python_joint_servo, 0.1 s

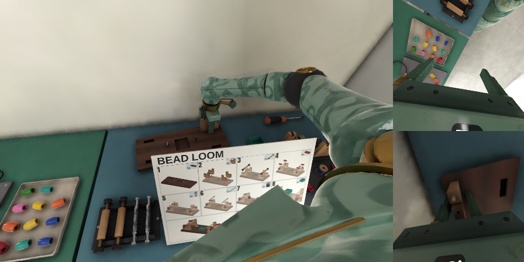R joints 69 44 -93 67 102 -78 154, 512 -348 27, 0 0 -100, -96 28 0, 36. L joints 98 71 -84 126 144 -125 0, 342 310 310, -7 0 -100, -99 16 7, 110. Torso joints 426. Base. Head -31 50. Camera 104 -39 613, 55 -32 -77, -51 -86 0
right.servo_j([1.208, 0.762, -1.614, 1.173, 1.789, -1.353, 2.692])
right.gripper.move(0.036)
left.servo_j([1.715, 1.241, -1.460, 2.197, 2.519, -2.176, 0.008])
left.gripper.move(0.110)
torso.move(0.426)
base.move(0.000, 0.000, 0.000)
head.move(-0.535, 0.881)

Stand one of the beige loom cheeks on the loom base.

right.servo_j([1.211, 0.766, -1.615, 1.181, 1.792, -1.359, 2.696])
head.move(-0.537, 0.879)
